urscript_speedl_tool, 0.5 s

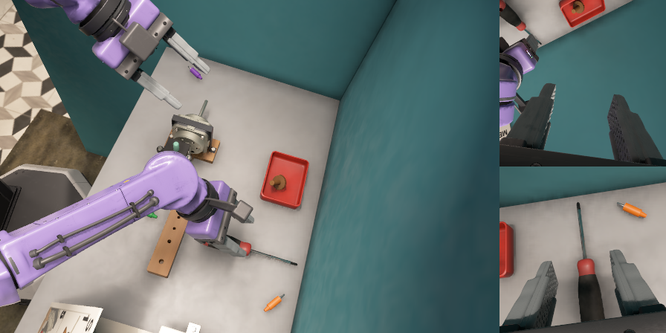R 75 688 211, 59 79 -14, -23 0 -97, 55. L -34 455 365, 72 68 -15, 58 -46 68, 55. Camera 788, 12 88 45, 99 -13 0

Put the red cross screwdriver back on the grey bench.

speedl(in_tool([0.007, 0.001, -0.027, 0.00, 0.00, 0.00]), a=5) # right
rq_move(107) # right
speedl(in_tool([0.000, 0.000, 0.000, 0.00, 0.00, 0.00]), a=5) # left
rq_move(107) # left
